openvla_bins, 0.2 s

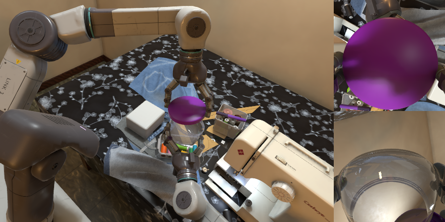R 59 74 736, -1 -78 63, -93 -22 -29, 107, tips 0 -64 146, 12 60 147, -12 61 147. L 63 -12 639, 0 84 54, -94 -18 29, 110, tips 0 65 146, 12 -63 147, -12 -62 147. Camera 770, 10 -68 -73

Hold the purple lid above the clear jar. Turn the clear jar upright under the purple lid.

133 134 119 132 169 95 186 128 128 128 128 128 128 128 128 128 129 141 141 128 128 128 192 128 128 128 128 128 128 128 128 128
